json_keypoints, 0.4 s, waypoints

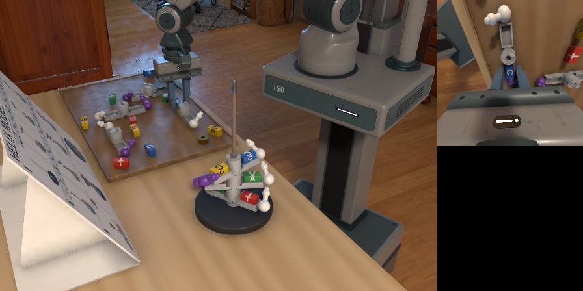R 365 -241 34, 0 0 -100, 91 -42 0, 26. Camera 1116 574 598, -63 -57 -54, -67 75 -1
{"arm": {"points": [364.9, -240.7, 153.9, 344.1, -231.4, 33.9, 385.6, -250.7, 33.9]}}

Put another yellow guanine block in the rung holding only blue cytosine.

{"arm": {"points": [371.1, -244.1, 172.8, 350.6, -234.0, 52.8, 391.3, -255.1, 52.8]}}
